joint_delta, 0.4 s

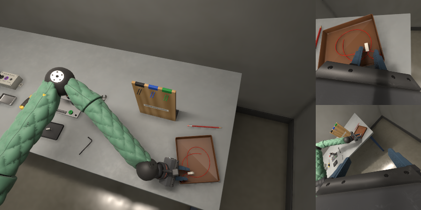R joints 84 43 -49 105 -72 75 16, 747 -86 438, 17 78 -60, 80 -46 -37, 110. L joints -50 103 33 118 -143 48 50, 757 552 34, 73 18 -66, -11 -92 -37, 32. Torso joints 571. Camera 745 319 1038, -15 49 -86, 98 17 -7

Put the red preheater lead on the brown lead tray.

R500500500500500500500500 L521491499509519512480503
